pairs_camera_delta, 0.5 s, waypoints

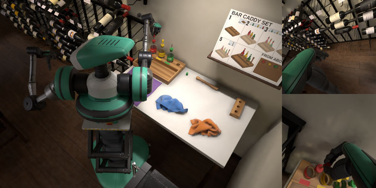R 107 -493 1640, 0 64 77, 70 -55 45, 6, tips 15 36 124, 23 55 125, 5 58 125, -10 43 55, -22 42 51. L -650 -226 1458, 1 64 77, -3 77 -64, 96, tips 15 12 123, 21 -106 124, 4 -106 125, -13 -107 122, -28 -104 102. Base. Camera 1169, -1 -64 -77

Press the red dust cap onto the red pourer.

R: position x=+0 y=+4 z=+5 grip=-6 thumb thumb_x=+2 thumb_y=+18 thumb_z=-6 index index_x=-2 index_y=-10 index_z=-4 middle middle_x=+0 middle_y=-9 middle_z=-4 ring ring_x=+0 ring_y=+0 ring_z=+0 little little_x=+0 little_y=+0 little_z=+0 | L: position x=+0 y=+0 z=+0
